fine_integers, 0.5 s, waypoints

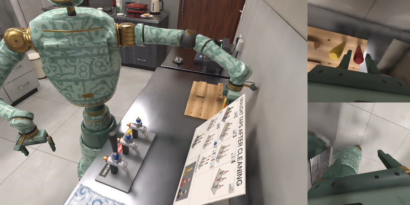R 327 -250 822, 0 0 -100, 0 -100 0, 110. L 397 687 988, -1 0 -100, 85 -53 0, 42. Base. Camera 987 142 1561, -76 20 -61, 24 97 2
32735,-24977,82237,31413,-11,-27,11000,39694,68694,98826,-27423,-15293,92,4202,0,0,0

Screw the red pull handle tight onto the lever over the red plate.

32713,-24935,82233,31416,-11,-28,11000,39701,68673,98697,-27491,-15317,226,1802,28,-13,1
